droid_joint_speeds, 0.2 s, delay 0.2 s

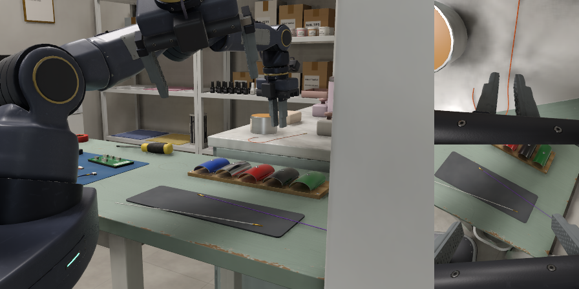R joints 85 -43 113 108 67 55 75, 332 163 249, 8 63 -77, 97 13 21, 110. L joints 58 58 14 17 -24 83 -4, 409 765 95, 7 8 -99, 78 -63 0, 18. Torso joints 534. Base. Camera 443 -389 279, -17 96 -21, 98 17 -1

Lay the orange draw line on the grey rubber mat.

[0.00, 0.00, 0.00, 0.00, 0.00, 0.00, 0.00, 0.00, -0.04, 0.24, -0.03, -0.30, -0.01, 0.12, -0.07, 0.87, 0.000, 0.000, 0.000, 0.00]
